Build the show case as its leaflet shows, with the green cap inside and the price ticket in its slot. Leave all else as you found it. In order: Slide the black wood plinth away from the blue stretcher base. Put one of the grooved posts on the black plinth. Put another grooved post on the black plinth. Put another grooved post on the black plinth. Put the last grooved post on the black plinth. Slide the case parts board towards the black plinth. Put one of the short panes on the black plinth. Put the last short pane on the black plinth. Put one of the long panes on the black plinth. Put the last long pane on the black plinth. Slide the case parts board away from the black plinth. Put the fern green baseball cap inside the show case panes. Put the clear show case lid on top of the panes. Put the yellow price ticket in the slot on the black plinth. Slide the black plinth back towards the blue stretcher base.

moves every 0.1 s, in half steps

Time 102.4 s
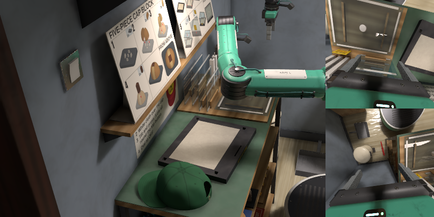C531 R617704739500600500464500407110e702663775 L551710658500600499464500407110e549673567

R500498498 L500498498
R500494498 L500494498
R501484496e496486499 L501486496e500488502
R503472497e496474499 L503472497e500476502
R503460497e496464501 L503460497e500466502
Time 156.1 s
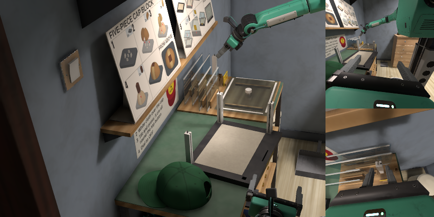C531 R548711707438574524536500593033e671642682 L562700467532506595593515468110e593633369

hold
hold
R494506501
R485514501502502500500
R478522505
R480524507
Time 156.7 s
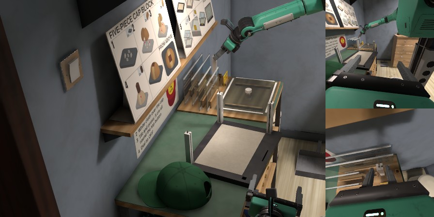C531 R545714707438574526537499593033e667643683 L562700467532506595593515468110e593633369

R482522506
R486516507
R491510504
R498506501
R500502500
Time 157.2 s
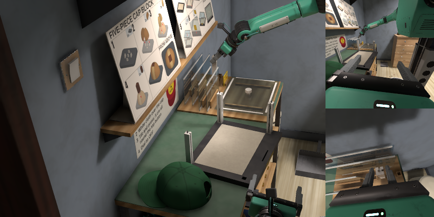C531 R541719709438574526537499593033e662645683 L562700467532506595593515468110e593633369

hold
hold
R502498500500500500466
hold
hold
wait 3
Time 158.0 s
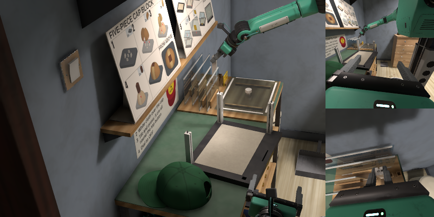C531 R541719709438574526537499593019e662645683 L562700467532506595593515468110e593633369

R500482498e496492501
R503468497e504486501
R509458496
R516454492
R525448481
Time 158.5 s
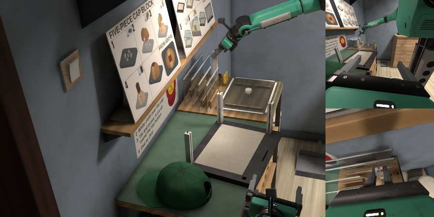C531 R542711708438574526537499593019e665642683 L562700467532506595593514468110e593633369

R532446469498502500500
R536446455
R537448443
R536454428
R533460413
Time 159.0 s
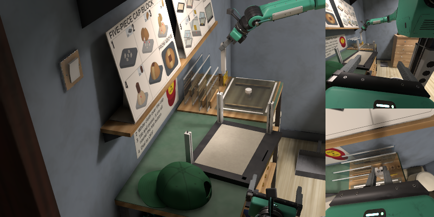C531 R551698695438574526538500592019e678640682 L562700467532506595593515468110e593633369

R527470397500502500500
R520478383
R510490375500502500500
R502498373500502500500
R496506371500502500500e436498509
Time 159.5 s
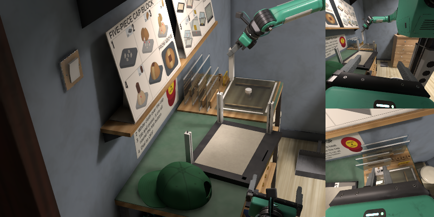C531 R556693664439574527540499592019e677640682 L562700467532506595593515468110e593633369

R494510371500502500500e418498509
R492512372498502500500e404502505
R491516374498504500500e387508499
R489516376
R488518373500502500500
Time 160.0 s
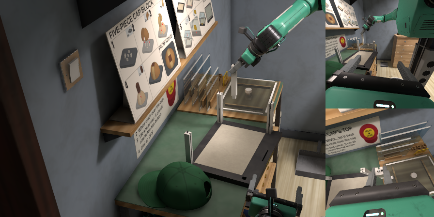C531 R554697630439574529543500590019e650642682 L562700467532506595593515468110e593633369

R488520373500502500500
R485520375500502500500e349528453
R487522375500502500500e350528439
R491520376500502500500e356532424
R495516375500502500500e365534413
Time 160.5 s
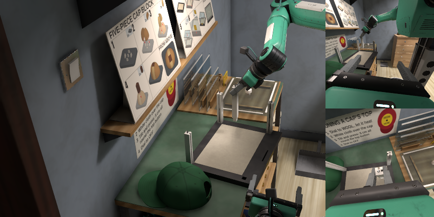C531 R550703597440574530545500589019e610650668 L562700467532506595593514468110e593633369

R500512374500502500500e368518400
R505506371e366474383
R507502372500502500500e370434367
R502504373e384418352
R500508374498502500500e405416339
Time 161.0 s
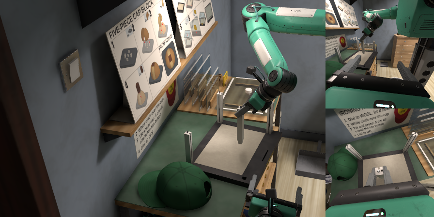C531 R551705562441574532546499589019e576641634 L562700466532505595593514468110e593633369

R496510380e430442347
R494514387e453492373
R496516406498500500500e469514398
R497516427e479490408
R497516446e486486429
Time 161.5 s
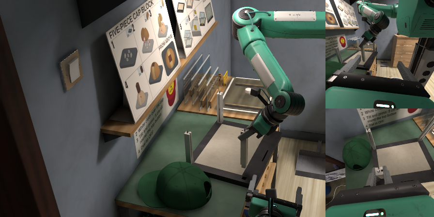C531 R549710534441574532548500588019e563634601 L562700467532506595593514468110e593632369

R497516460
R502514476
R500506490
R501500496
hold
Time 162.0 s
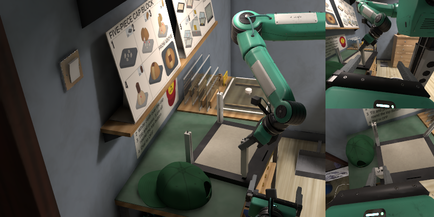C531 R548713528441574532547500588019e562635595 L562700467532506595593514468110e593632369

hold
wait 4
R503498503
R503498505
hold
hold
